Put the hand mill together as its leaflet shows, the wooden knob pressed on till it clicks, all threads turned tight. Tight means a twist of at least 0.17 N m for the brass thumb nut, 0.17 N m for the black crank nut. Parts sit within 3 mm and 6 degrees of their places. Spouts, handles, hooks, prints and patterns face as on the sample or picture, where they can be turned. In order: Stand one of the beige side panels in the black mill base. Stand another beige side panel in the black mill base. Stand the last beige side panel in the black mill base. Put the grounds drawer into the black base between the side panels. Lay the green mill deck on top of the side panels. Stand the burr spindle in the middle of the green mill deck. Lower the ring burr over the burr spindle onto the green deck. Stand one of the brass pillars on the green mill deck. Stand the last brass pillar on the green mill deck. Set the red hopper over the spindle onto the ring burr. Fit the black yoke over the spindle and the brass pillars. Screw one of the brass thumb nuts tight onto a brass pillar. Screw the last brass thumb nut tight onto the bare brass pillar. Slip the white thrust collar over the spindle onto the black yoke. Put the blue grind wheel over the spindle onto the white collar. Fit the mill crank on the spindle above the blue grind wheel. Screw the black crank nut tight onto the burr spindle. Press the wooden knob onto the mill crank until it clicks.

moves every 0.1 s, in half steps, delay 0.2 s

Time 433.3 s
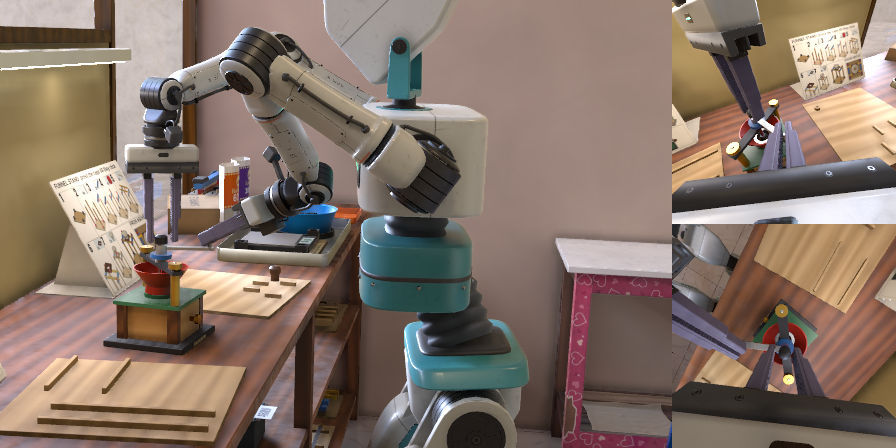C511 R419589687500600500407500462033e467505743 L437590696422548540546500589006e466504620

R497500499500392500500
R498502501500392500500
R498502501500390500500
R498502501499390498500
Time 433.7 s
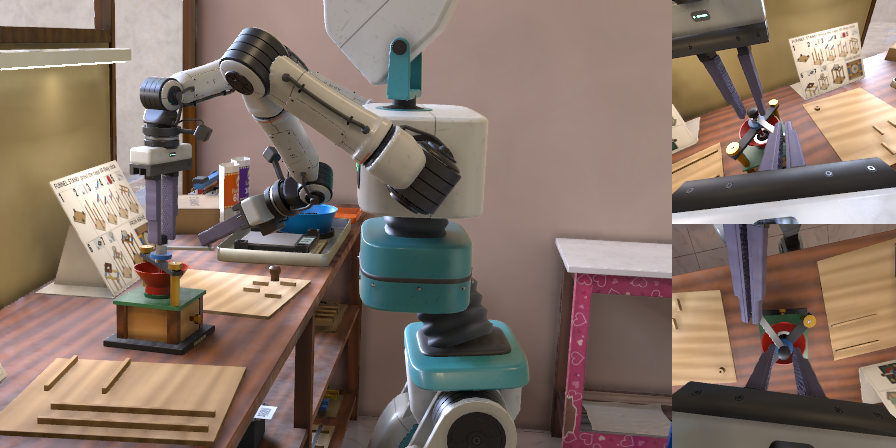C511 R419589687500600500465500406033e465510745 L437590696422548540546500589006e466504620

R498500501499392498500e494514507
R497500499500392500500
R499502498500390500500
R498502501500390500500
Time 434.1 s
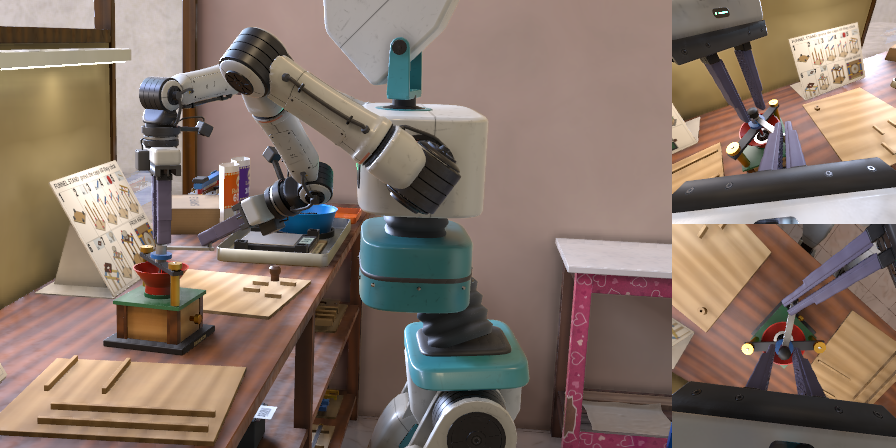C511 R419589687500600500545500411033e463514748 L437590696422548540546500589006e466504620

R498502501500392500500
R498502501500392500500
R500502500500390500500
R498500501500390500500e496510502
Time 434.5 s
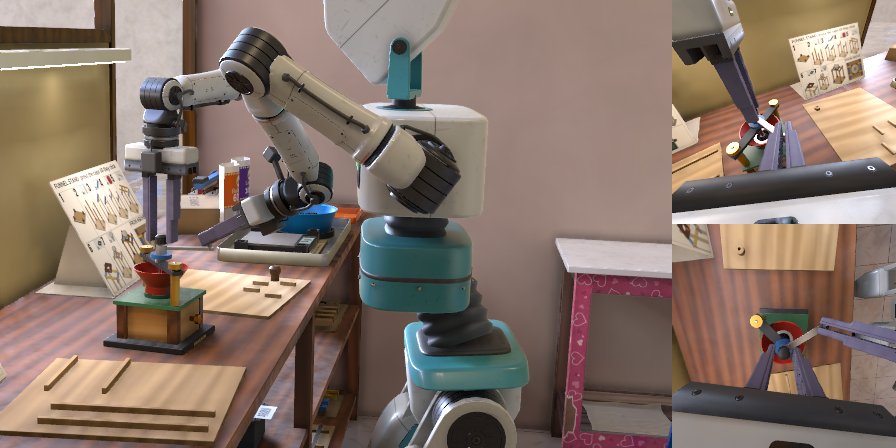C511 R419589687500600500596500473033e462518749 L437590696422548540546500589006e466504620

R497500499500392500500
R499502498500392500500
R500502500502390499500
R498502501502390499500
